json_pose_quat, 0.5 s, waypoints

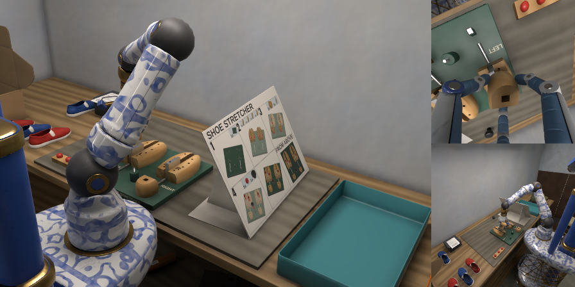R 416 232 141, 7 16 -98, 80 58 15, 49, tips 0 -33 146, 28 16 146, -28 16 146. Base. Camera -516 -696 754, 75 49 -45, 56 -83 3
{"arm": {"position": [0.416, 0.232, 0.141], "rotation": [0.006, -0.451, -0.888, -0.089], "gripper": 0.049, "thumb": [0.000, -0.033, 0.146], "index": [0.028, 0.016, 0.146], "middle": [-0.028, 0.016, 0.146]}, "base": [0.000, 0.000, 0.000]}

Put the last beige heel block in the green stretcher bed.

{"arm": {"position": [0.315, 0.221, 0.127], "rotation": [0.029, -0.283, -0.954, -0.099], "gripper": 0.034, "thumb": [0.000, -0.025, 0.144], "index": [0.017, 0.010, 0.143], "middle": [-0.018, 0.011, 0.143]}}
